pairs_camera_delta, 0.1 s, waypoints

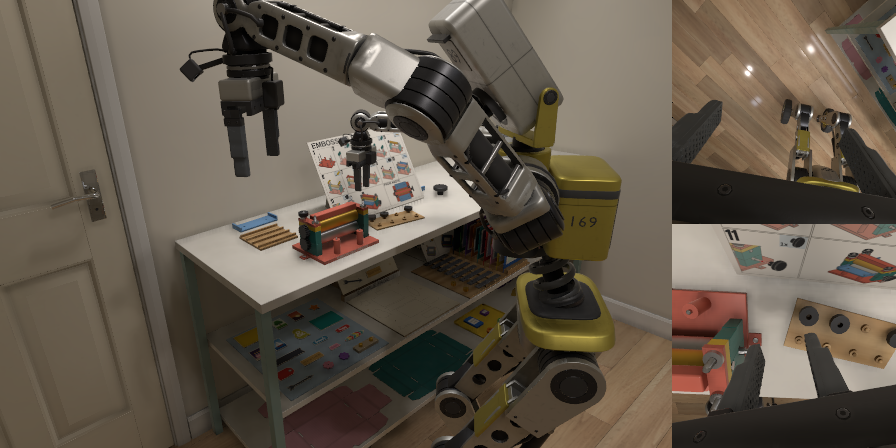R 85 -126 1559, 4 92 38, 56 -34 76, 39. L -119 -102 739, 5 92 38, 25 -38 89, 110. Base. Camera 622, -5 -92 -38

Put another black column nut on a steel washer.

R: position x=+54 y=+36 z=+71 rotation rx=-0.8 ry=-17.0 rz=-7.4 | L: position x=+0 y=+0 z=+0 | base forward=+0 left=+0 turn_left=+0.0
